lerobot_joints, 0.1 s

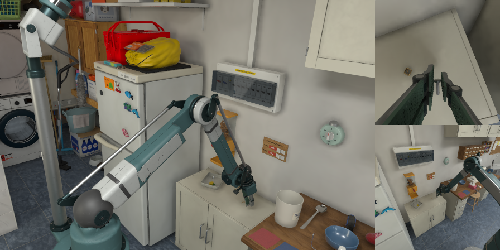R joints -1 63 148 0 67 21, 1069 16 702, 39 1 -92, -31 -94 -14, 16. Torso joints 226. Camera -298 -848 1845, 63 69 -37, 75 -67 3
{"j1.pos": -0.9, "j2.pos": 63.1, "j3.pos": 147.6, "j4.pos": 0.2, "j5.pos": 67.3, "j6.pos": 20.5, "grip.pos": 10, "t1.pos": 226.3}

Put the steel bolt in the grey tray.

{"j1.pos": -3.7, "j2.pos": 62.6, "j3.pos": 150.1, "j4.pos": 0.9, "j5.pos": 61.0, "j6.pos": 18.1, "grip.pos": 7, "t1.pos": 226.3}
